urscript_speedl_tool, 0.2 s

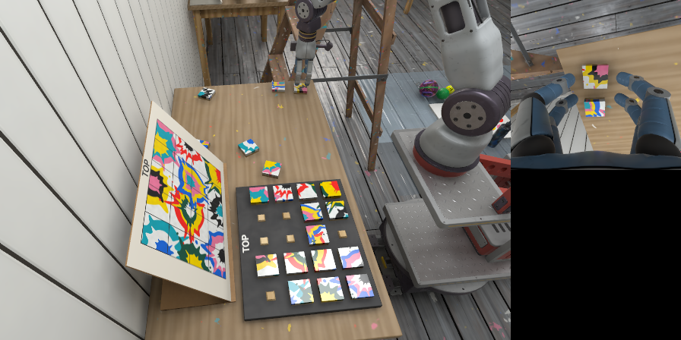R 169 679 998, -1 100 1, -6 1 -100, 60, tips 18 -37 146, 18 38 147, -18 38 147, -18 -38 147. Camera 746, -1 78 63, 100 1 0

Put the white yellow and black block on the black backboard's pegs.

speedl(in_tool([0.001, -0.002, 0.055, 0.00, 0.00, 0.00]), a=5)
rq_move(133)
set_thumb([0.000, 0.000, 0.000])
set_index([0.000, 0.000, 0.000])
set_middle([0.000, 0.000, 0.000])
set_ring([0.000, 0.000, 0.000])
